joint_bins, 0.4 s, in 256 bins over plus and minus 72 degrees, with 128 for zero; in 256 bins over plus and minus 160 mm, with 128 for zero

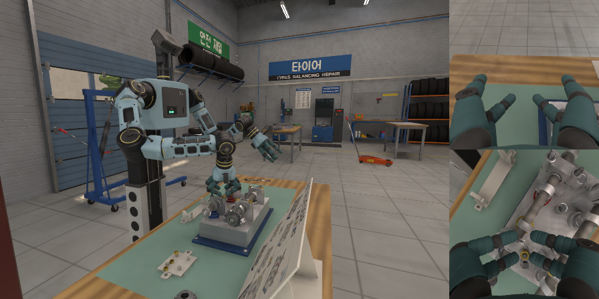R joints 35 37 -41 86 68 -94 -3, 458 -194 146, -18 29 -94, 84 54 0, 15, tips 19 -16 109, 19 15 109, -19 15 109, -19 -15 109. L joints 23 10 -31 102 -5 -79 123, 593 114 245, 70 3 -71, 2 -100 -2, 112, tips 19 66 131, 19 -66 131, -19 -22 132, -19 23 131. Torso joints 866. Base. Camera 806 -949 463, -40 90 -17, 91 41 -1

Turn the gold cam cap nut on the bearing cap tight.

144 123 105 120 120 114 50 33 128 128 128 128 128 128 128 128 128 128 128 128 128 128 128 128 128 128 128 255 128 128 128 128 128 128 128 128 128 128 128 128 128 128 128 128
